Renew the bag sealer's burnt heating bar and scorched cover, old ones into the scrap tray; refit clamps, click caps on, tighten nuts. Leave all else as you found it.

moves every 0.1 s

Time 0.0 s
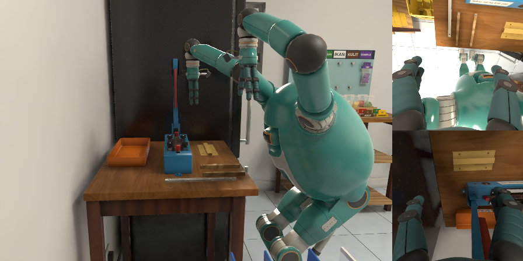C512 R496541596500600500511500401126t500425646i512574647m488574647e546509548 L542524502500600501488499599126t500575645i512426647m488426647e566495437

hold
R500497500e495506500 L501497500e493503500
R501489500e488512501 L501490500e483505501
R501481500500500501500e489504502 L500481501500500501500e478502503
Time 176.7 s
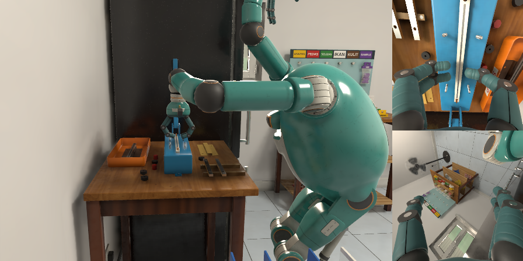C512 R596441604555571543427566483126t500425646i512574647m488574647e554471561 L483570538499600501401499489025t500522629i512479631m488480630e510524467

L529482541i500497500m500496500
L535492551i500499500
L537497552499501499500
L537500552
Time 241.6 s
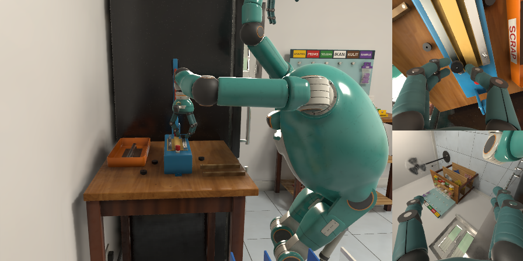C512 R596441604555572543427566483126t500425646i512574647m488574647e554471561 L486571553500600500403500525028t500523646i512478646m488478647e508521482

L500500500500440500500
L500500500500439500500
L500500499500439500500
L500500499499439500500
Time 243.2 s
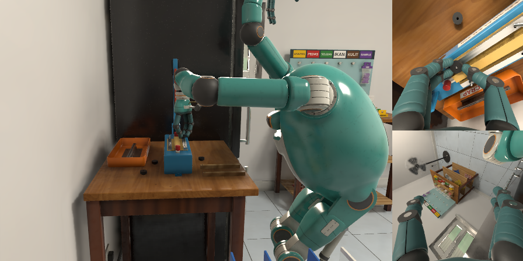C512 R596441604555571543427566483126t500425646i512574647m488574647e554471561 L486571553500600500436500423014t500516645i512484646m488485646e508521482

L500499501500561499500
L500499501500561500500
L501500501501561500500
L501500501500561500500
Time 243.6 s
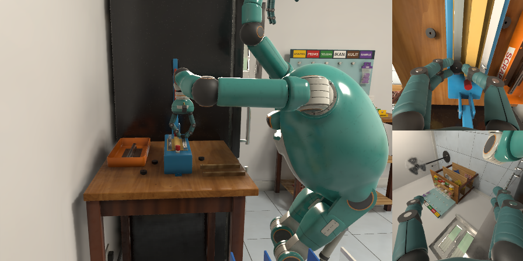C512 R596441604555571543427566483126t500425646i512574647m488574647e554471561 L486571553500600500400500502014t500516645i512484646m488485646e508522482

L501499501500561500500
L501500501500561499500
L501500500500561499500
L501499500500561500500
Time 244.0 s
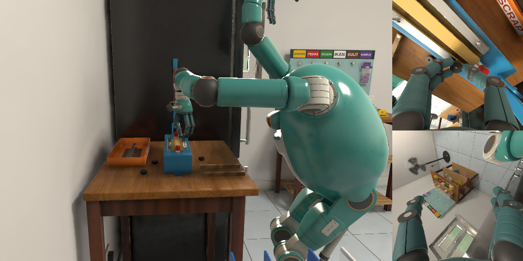C512 R596441604555571543427566483126t500425646i512574647m488574647e554471561 L486571554500600500440500580014t500516645i512484646m488485646e508522483

L501499500500561500500
L501500500500560500500
L501500500500560500500
L500499499500561500500
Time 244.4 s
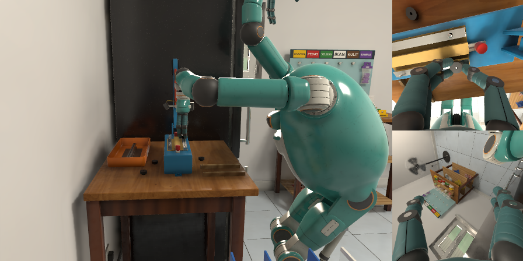C512 R596441604555571543427566483126t500425646i512574647m488574647e554471561 L487571554500600500525500597014t500516645i512484646m488485646e508522483

L500499499500561499500
L500500499500561499500
L500500499500561500500
L500499499501561500500
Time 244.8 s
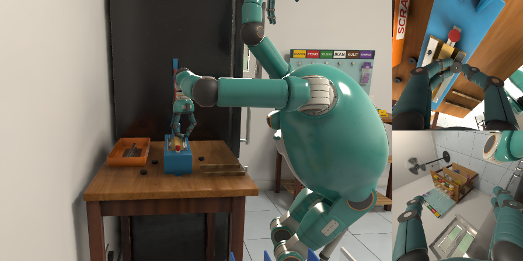C512 R596441604555572543427566483126t500425646i512574647m488574647e554471561 L487571553500600500591500541014t500516645i512484646m488485646e508522482

L499500500500561500500
L499500500500561500500
L499499500500560500500
L499500500500560499500t500489495i500508497m500508497
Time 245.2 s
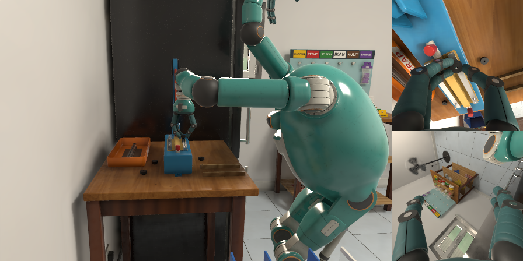C512 R596441604555571543427566483126t500425646i512574647m488574647e554471561 L487571553500600500589500454014t500516645i512485646m488485646e508522482

L499500500500561499500t500496498i500503499m500503499
L499499500500558500500t500501500i500499500m500499500
L500499500500539500500t500502500i500498500m500498500
L500500501500515500500t500502500i500497500m500496500
